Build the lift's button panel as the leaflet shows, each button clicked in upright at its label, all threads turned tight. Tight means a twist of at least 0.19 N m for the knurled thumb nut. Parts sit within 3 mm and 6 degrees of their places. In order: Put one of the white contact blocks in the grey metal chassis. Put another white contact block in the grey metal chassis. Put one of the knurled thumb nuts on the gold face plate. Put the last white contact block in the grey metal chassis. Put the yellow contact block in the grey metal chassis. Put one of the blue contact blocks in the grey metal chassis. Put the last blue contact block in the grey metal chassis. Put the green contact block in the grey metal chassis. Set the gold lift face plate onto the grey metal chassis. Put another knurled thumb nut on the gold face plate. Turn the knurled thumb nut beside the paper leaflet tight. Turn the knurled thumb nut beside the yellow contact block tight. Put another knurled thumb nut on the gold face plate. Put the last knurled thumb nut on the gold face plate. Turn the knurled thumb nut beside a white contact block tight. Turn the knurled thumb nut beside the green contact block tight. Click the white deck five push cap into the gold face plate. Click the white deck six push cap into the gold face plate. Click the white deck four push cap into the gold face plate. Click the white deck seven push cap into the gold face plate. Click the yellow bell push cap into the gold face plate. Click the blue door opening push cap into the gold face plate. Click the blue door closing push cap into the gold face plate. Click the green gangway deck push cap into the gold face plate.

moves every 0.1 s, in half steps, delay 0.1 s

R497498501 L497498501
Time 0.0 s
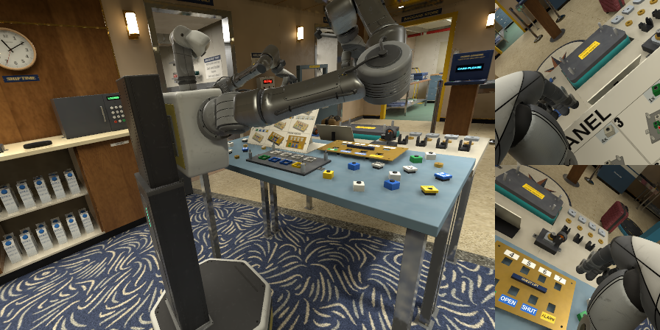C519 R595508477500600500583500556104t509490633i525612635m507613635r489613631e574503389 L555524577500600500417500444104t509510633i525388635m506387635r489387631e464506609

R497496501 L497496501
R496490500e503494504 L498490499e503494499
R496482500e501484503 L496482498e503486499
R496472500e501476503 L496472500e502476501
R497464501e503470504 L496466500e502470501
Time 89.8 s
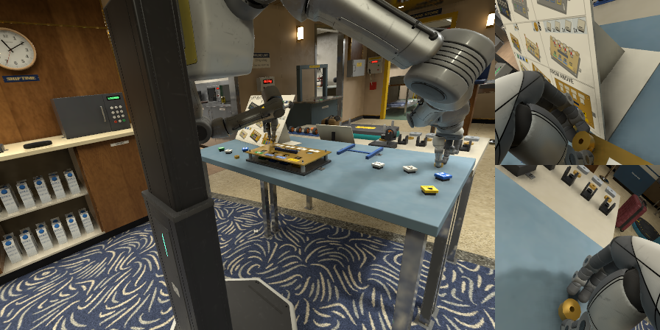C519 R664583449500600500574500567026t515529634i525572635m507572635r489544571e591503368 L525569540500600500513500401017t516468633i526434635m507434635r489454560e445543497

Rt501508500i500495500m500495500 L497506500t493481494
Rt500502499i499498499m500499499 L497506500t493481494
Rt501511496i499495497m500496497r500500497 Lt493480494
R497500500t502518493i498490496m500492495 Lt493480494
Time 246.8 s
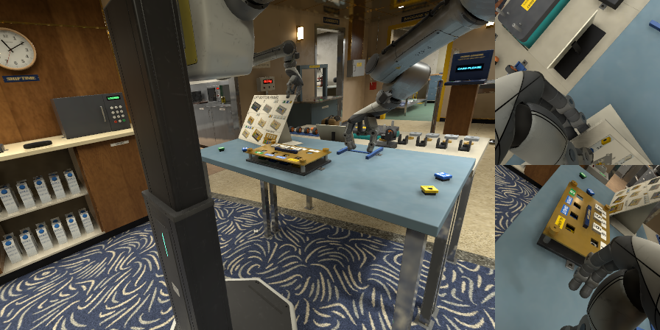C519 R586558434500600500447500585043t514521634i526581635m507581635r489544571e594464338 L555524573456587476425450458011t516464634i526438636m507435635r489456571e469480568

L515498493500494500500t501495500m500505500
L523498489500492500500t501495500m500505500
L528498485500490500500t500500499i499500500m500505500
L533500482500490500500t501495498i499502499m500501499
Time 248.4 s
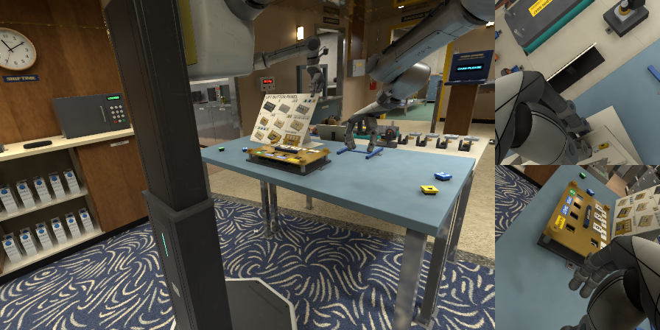C519 R586558434500600500447500585043t514521634i526581635m507581635r489544571e594464338 L581524557463587467436450442000t517459634i526445635m507443635r489455562e494478555

L502500494t501485495r500498499
Lt501485495
Lt501485495
Lt501485495
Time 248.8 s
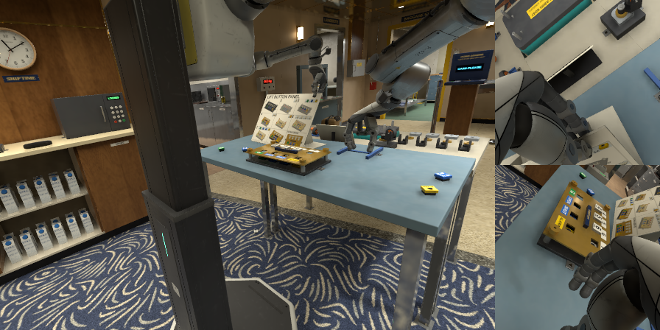C519 R586557434501600500447500585043t514521634i526581635m507581635r489544571e594464338 L583524555463587467436450441000t517459634i526445635m507443635r489453560e496478554

Lt501485495
L495500497500496500500t501485495
L495500494500492500500t501485495e502496501
L494500491500488500500t501485495
L494500491498486499500t501485495
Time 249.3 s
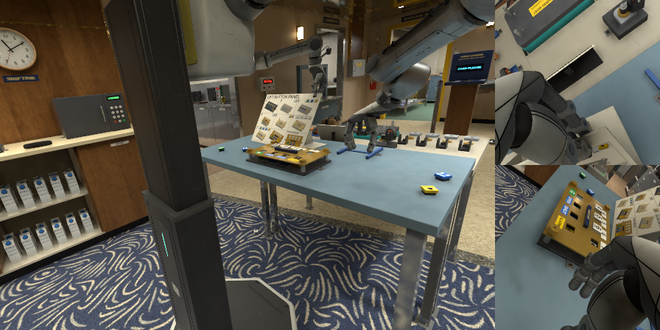C519 R586558434500600500447500585043t514521634i526581635m507581635r489544571e594464338 L583524555464587466438450439000t517459634i526446635m507443635r489453560e496478554

L493500490498486499500t501485495
L493500490500486500500t501485495
L494500491500488500500t500485495
L496500492500492500500t500489496i498505498m500505498
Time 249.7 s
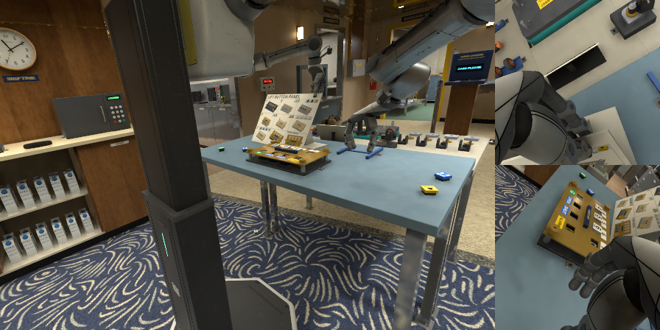C519 R586557434500600500447500585043t514521634i526581635m507581635r489544571e594464338 L582524553468587462444450434000t517459634i526446635m507442635r489453560e495479554

Lt500496499i499501499m500502499
L497500498500498500500t500501500i500499500m499500500
Lm499500500
L496498499i501499500m500499500
Lt500500499i500498500
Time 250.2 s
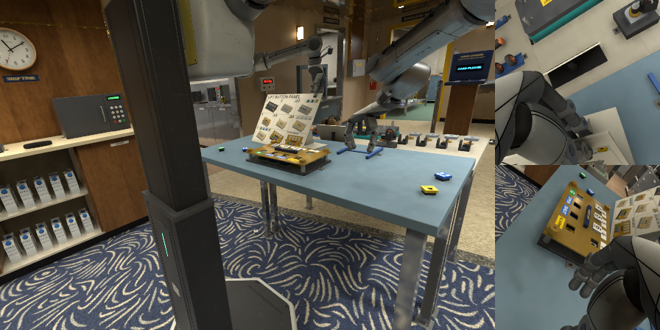C519 R586558434500600500447500585043t514521634i526581635m507581635r489544571e594464338 L583524552469587461446450432002t517461635i526445635m506441635r489453560e495480554

Lt500502499i500496500m500497499
Lt499506499i500491500m500493499r500502503
Lt499509500i500488500m500490500r500503507
Lt498510501i500487501m500489501r500503507
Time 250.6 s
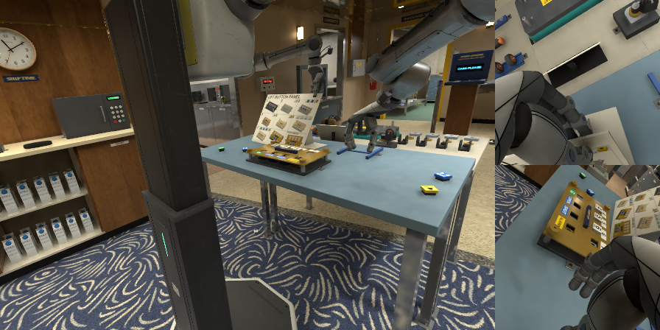C519 R586557434500600500447500585043t514521634i526581635m507581635r489544571e594464338 L582524552469587461446450432012t516465634i526438635m507435634r489454562e495480554

Lt498510501i500488501m500490501r500501506
Lt498510500i500489500m500490500r500500504
Li500491500m500493500r500500503
hold
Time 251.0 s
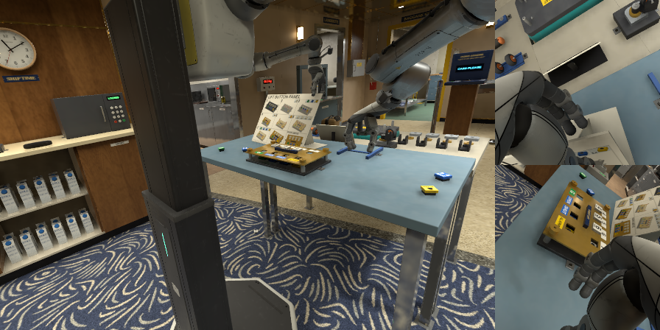C519 R586558434500600500447500585043t514521634i526581635m507581635r489544571e594464338 L582524552469587461446450432039t514478635i526423635m507421635r489456570e495480554

hold
Lm500499500
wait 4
L499494502
L503476510
L510456520
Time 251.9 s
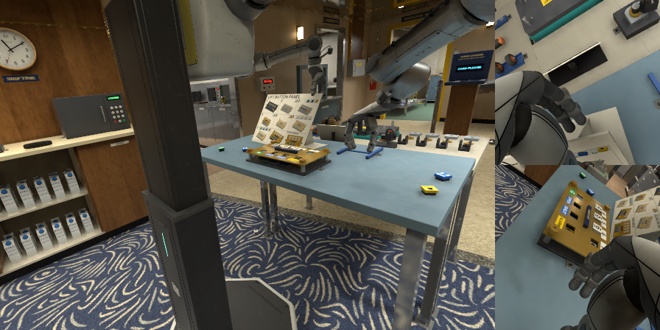C519 R586558434500600500447500585043t514521634i526581635m507581635r489544571e594464338 L583524552469587461446450432045t514480634i526419636m507419635r489456571e495480554

L513436529
L506426533501498498500
L464434533504494498500
L419452531506492495500e426490555
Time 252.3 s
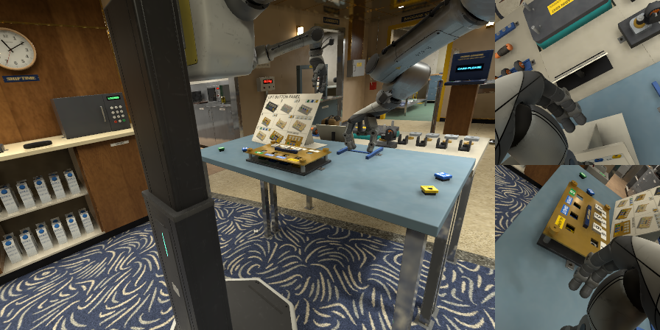C519 R586558434500600500447500585043t514521634i526581635m507581635r489544571e594464338 L585512557469587461446450432045t514480634i526419636m507419635r489456571e498472555

R494496501500500500500 L388472526507492493500e390492571
L377484520507492493500e380482569
L375496514507490497500e380490554
L379496512507490497500e381484546
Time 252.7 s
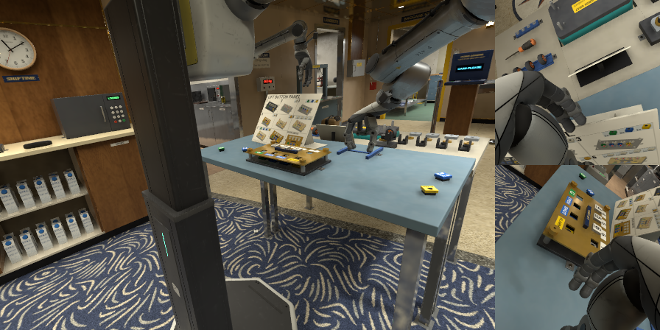C519 R586557434500600500447500585043t514521634i526581635m507581635r489544571e594464338 L567506563475590465448457426045t514480634i526419636m507419635r489456571e478470568

L381498511507490497500e379476539
L389496511505492496500e387480527
R497498500e512488514 L422498506e427492512
Re521472522 L464498502500498500500e473498503
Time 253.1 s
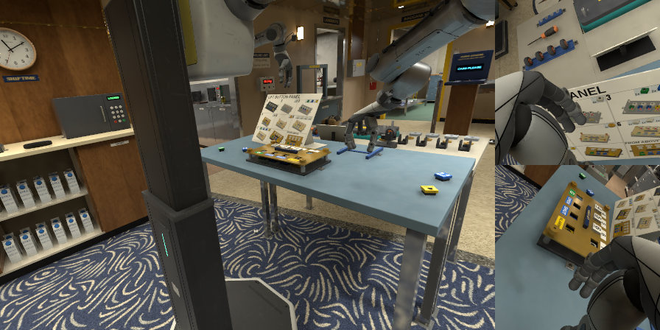C519 R586557434500600500447500585043t514521634i526581635m507581635r489544571e594463338 L542505566481593469452464420045t514480634i526419636m507419635r489456571e450466576

Re525462527
Re524464529
Re522464528
Re521466530
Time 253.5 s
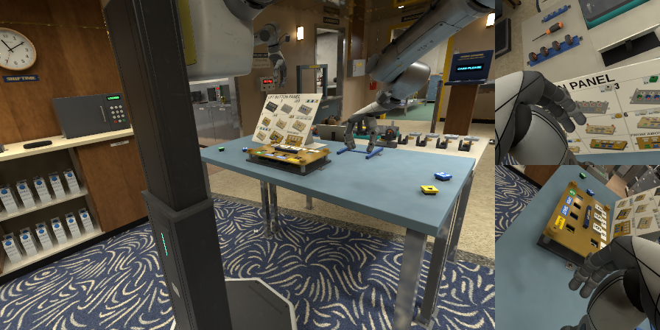C519 R586558434500600500447500585043t514521634i526581635m507581635r489544571e598457342 L540505566481593468453463420045t514480634i526419636m507419635r489456571e450466577

Re519468528 L491498499
R491482506500504500500 L458498504504498498500
R485464514500512500500 L414496510507494497500
R478446521500518500500 L386496512508490496500
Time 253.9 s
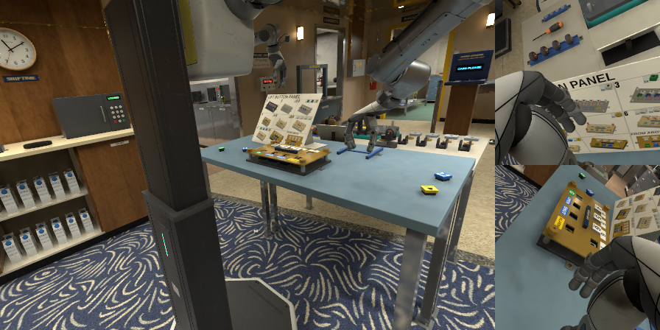C519 R586556434500600500447500585043t514521634i526581635m507581635r489544571e601450346 L538505567481593469453464419045t514480634i526419636m507419635r489456571e447466577

R475436524500520500500 L377500510509488494500
R474434526500522500500 L381514511515486493500
R476436527500522500500e496492492 L391532511519482491500
R482448522500518500500e500490497 L424540507517482493500
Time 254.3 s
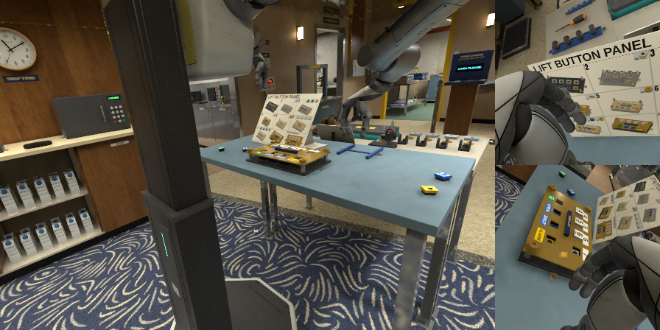C519 R581544439500600500460500592043t514521634i526581635m507581635r489544571e598448342 L514506569488596476458473413045t514480634i526419636m507419635r489456571e422463576

R490464515502512501500 L457540501515484496500
R493476510502508501500e503488502 L481536499514486498500
R494480508500508500500e510474514 L487536498512488497500
R493478513500508500500e519452536 L485536497512488497500
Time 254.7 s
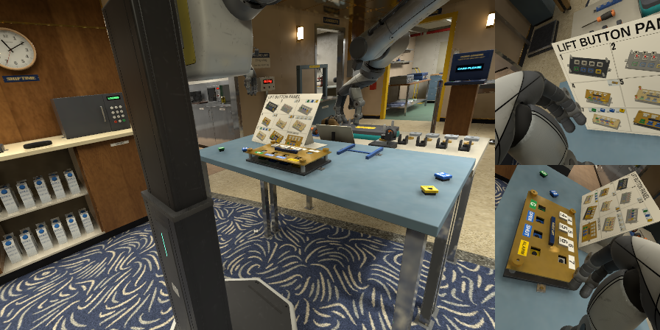C519 R579536443500600500469500595043t514521634i526581635m507581635r489544571e598446342 L504514571495599486468485406045t514480634i526419636m507419635r489456571e410465573

R490474510500508500500e520434544 L482536497512488497500
R486464510500510500500e516426546 L487544498515484496500
R485460511500512500500e513430544 L492552497517484497500
R488474506e508456533 L498536496512490497500
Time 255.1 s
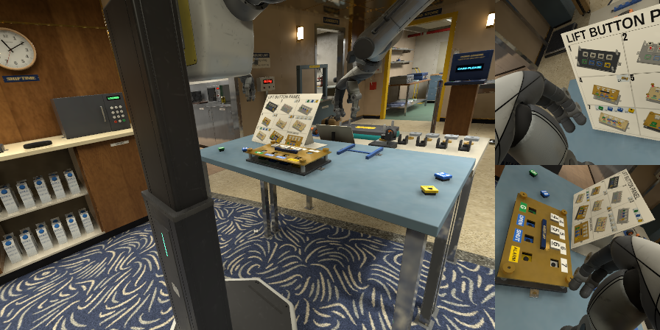C519 R578531445500600500475500597043t514521634i526581635m507581635r489544571e601434349 L501522571499600495477495403045t514480634i526419636m507419635r489456571e409473571

R494490501 L501514496506496499500
L500500497
hold
E502500
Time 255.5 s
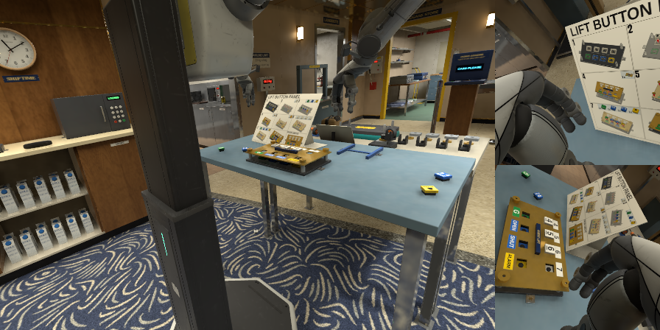C519 R576527446500600500478500598043t514521634i526581635m507581635r489544571e602428352 L501527571500600500481500402045t514480634i526419636m507419635r489456571e410478569

R498500499500502500500 E516498
E542495
E576492
E609489
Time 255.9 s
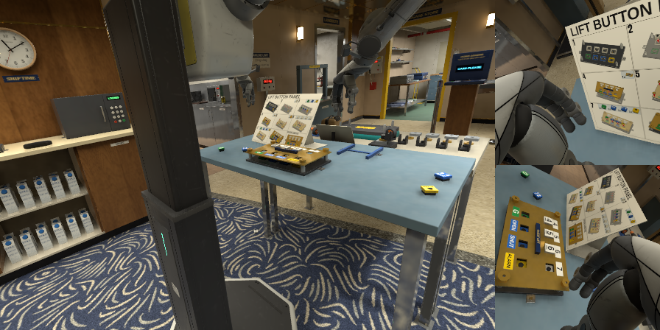C519 R576528446500600500479500598043t514521634i526581635m507581635r489544571e602429352 L501527571500600500481500402045t514480634i526419636m507419635r489456571e410478569

E635486
E651484
R497498499 E654483
E645484
